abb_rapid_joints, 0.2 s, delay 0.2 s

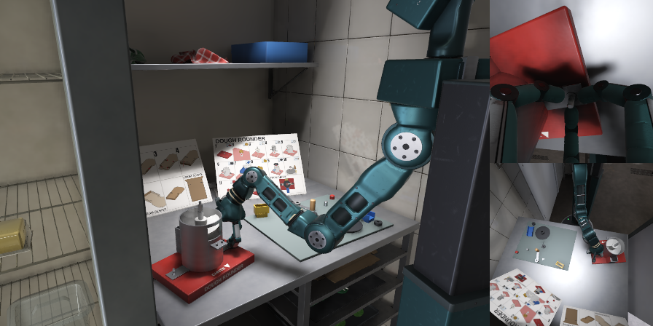R joints -36 27 96 29 -87 153, 427 344 36, -7 11 -99, -29 -95 -8, 20, tips 0 -18 136, 16 9 136, -16 9 136. Torso joints 617. Base. Camera -501 546 601, 92 -26 -29, -27 -96 -1
MoveAbsJ [-36.3,27.3,95.9,28.9,-87.4,153.3], vmax, fine, tool0;
g_MoveTo 20.2;
Set_thumb [0.0,-18.5,136.2];
Set_index [15.5,9.0,135.7];
Set_middle [-16.3,9.4,136.4];
Set_torso [617.4];
Set_base [0.0,0.0,0.0];

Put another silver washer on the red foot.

MoveAbsJ [-36.3,28.8,98.0,28.9,-90.6,155.1], vmax, fine, tool0;
g_MoveTo 21.3;
Set_index [16.5,9.9,136.7];
Set_middle [-16.3,9.1,136.4];
